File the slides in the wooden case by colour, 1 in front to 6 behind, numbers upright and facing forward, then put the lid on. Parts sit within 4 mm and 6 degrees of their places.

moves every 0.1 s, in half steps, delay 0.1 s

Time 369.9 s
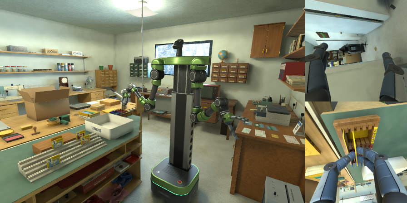C513 R417617723485591460583490445000t500492645i512507646m488507646e496614693 L644600492530531410490595529126t500575645i512426647m488426647e607617603

hold
R501500498
hold
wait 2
R496488501
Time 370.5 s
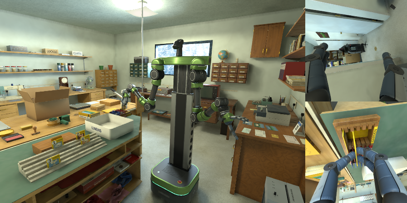C513 R417617723485591460583490445000t500492645i512507646m488507646e496614693 L644600492530531410490595529126t500575645i512426647m488426647e607617603

R492480499502500501500
R489486501504500501500
R491502501
R496512501
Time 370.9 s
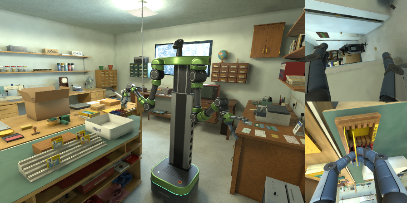C513 R415615723485591462583491445000t500492645i512507646m488507646e494613693 L644600492530531410490595529126t500575645i512426647m488426647e607617603

R500512500501500503500
R502506501
R502502501
hold
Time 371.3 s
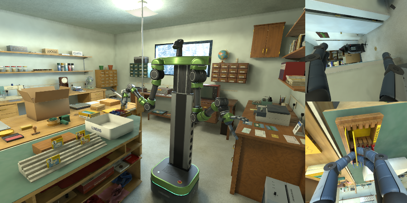C513 R415617722484591462583492445000t500492645i512507646m488507646e495614692 L644600492530531410490595529126t500575645i512426647m488426647e607617603

hold
R499508502500498500500
R501514504502498501500
R501520504
R503520505
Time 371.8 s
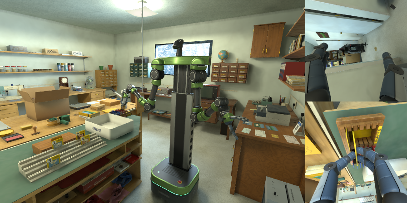C513 R414619723484591463584492446000t500492645i512507646m488507646e496614692 L644600492530531410490595529126t500575645i512426647m488426647e607617603

R504516506
R506512506
R504510506503500499500
R502512501506500496500
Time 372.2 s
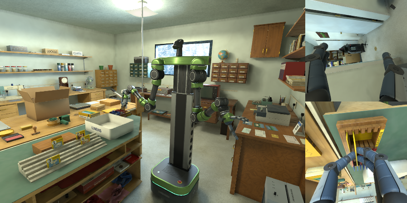C513 R415622724484592463584493446000t500492645i512507646m488507646e497614691 L644600492530531410490595529126t500575645i512426647m488426647e607617603

R499516496508500494500
R498520493512500496500
R497520490515500494500
R498516489516500495500
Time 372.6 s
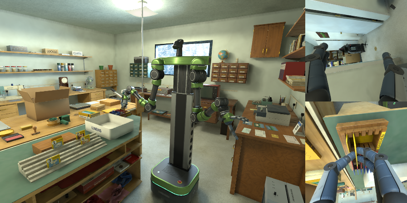C513 R414625723487594469583494445000t500492645i512507646m488507646e498615689 L644600492530531410490595529126t500575645i512426647m488426647e607617603

R497514490515500494500
R498512493510500495500
R499508497
hold
